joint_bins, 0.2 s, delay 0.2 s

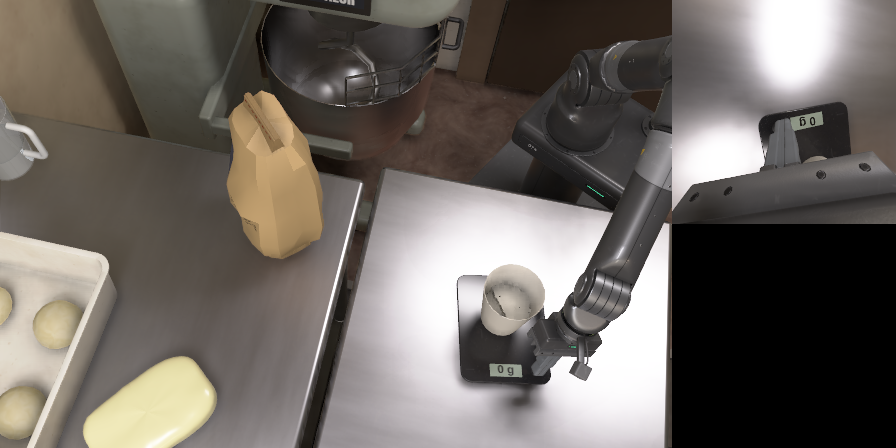R joints -49 31 -27 96 6 36 154, 650 281 24, 38 0 -93, 70 -66 28, 0. Camera 1166 272 1297, -33 -32 -89, -68 73 -1

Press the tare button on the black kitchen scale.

127 127 127 126 128 131 129 1
